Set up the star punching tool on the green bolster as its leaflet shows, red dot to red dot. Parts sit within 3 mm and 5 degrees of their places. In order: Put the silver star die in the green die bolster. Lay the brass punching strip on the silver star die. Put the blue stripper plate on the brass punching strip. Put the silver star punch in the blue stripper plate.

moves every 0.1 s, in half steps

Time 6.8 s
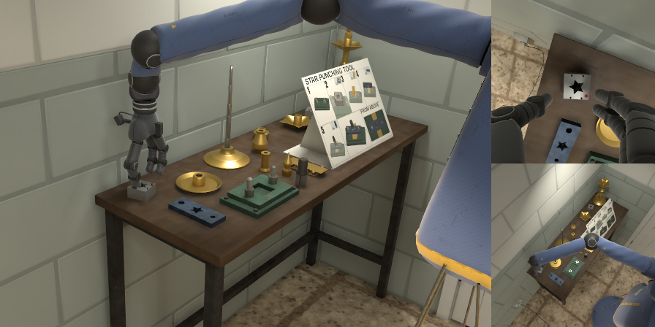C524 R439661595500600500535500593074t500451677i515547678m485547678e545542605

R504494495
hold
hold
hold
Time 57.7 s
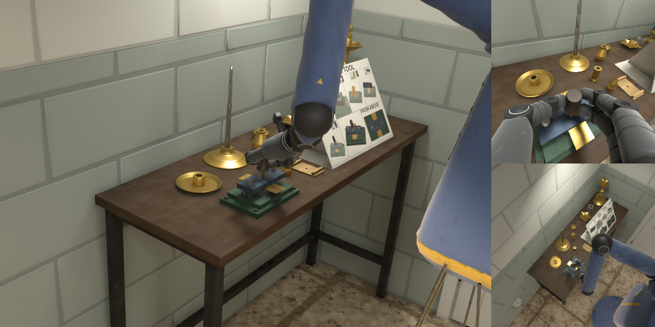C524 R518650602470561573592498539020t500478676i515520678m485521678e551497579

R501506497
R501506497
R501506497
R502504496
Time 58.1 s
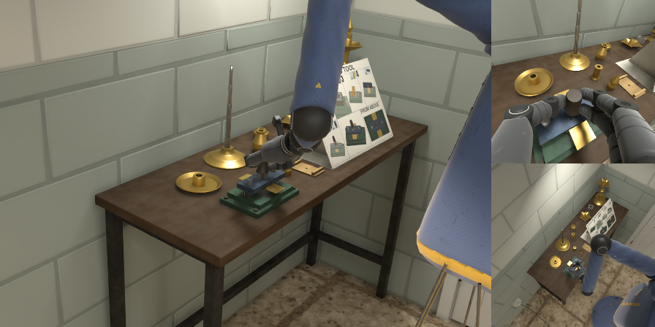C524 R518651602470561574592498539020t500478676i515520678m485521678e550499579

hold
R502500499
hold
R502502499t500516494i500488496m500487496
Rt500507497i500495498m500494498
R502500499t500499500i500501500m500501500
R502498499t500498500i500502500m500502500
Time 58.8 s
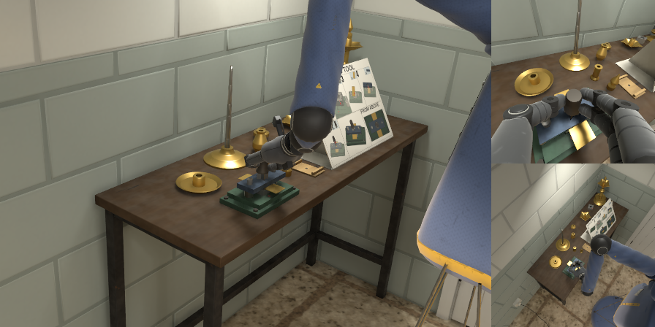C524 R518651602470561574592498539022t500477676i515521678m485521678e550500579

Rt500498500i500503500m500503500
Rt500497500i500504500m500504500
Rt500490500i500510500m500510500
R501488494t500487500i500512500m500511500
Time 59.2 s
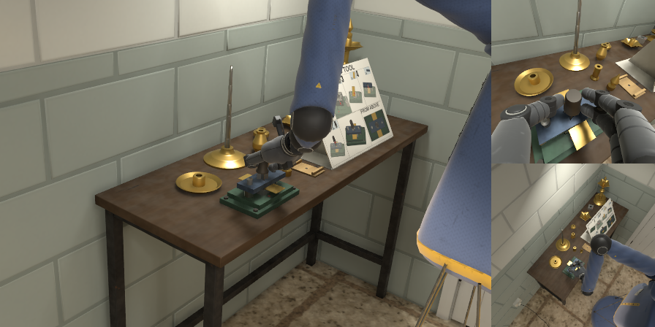C524 R518651602470561573592498539031t500472676i515526678m485526678e550500579

R504476491t500491500
R509454480
R514432470e530452510
R517422459e535446507
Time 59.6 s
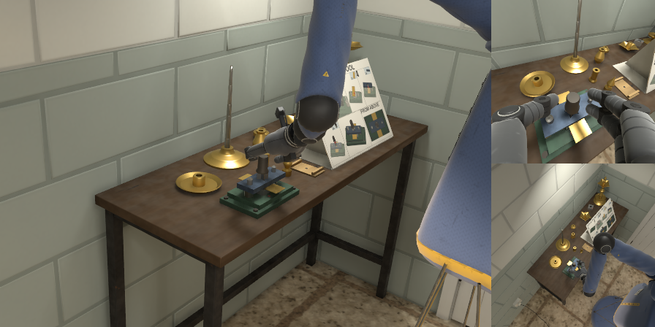C524 R520643598469561573592498540049t500463676i515535678m485535678e554492579

R518424456e530454507
R518436456e522466505
R515448463
R512462469
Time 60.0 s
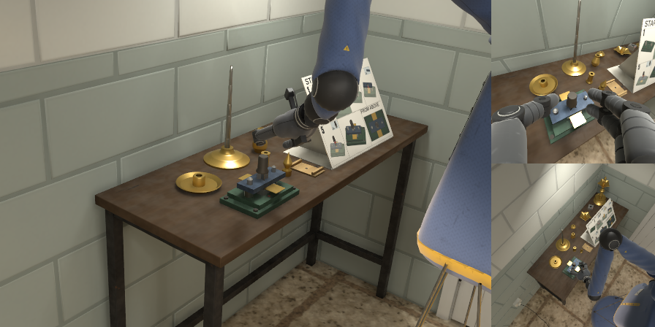C524 R523629589469561573592499540049t500463676i515535678m485535678e560483578

R509472476
R505482485
hold
R502496496
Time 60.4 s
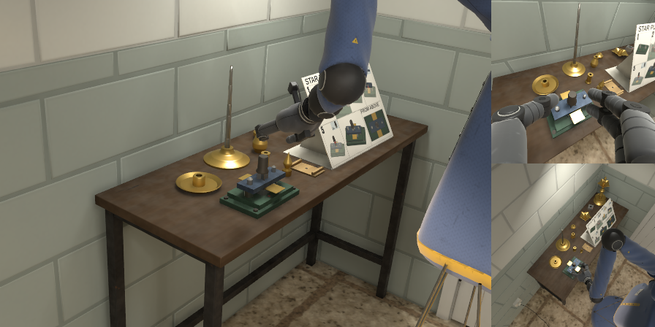C524 R524625586470561573592498539049t500463676i515535678m485535678e562480576

hold
hold
hold
hold
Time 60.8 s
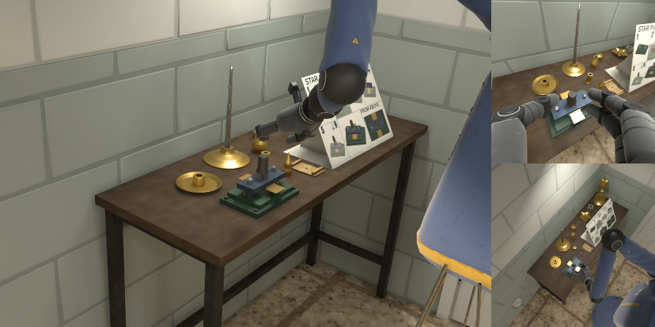C524 R525625586470561573592498539049t500463676i515535678m485535678e562480576

hold
hold
hold
hold
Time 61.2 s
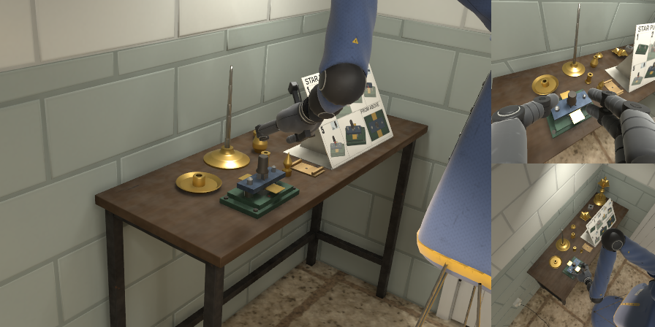C524 R525625586470561573592498539049t500463676i515535678m485535678e562480576

done
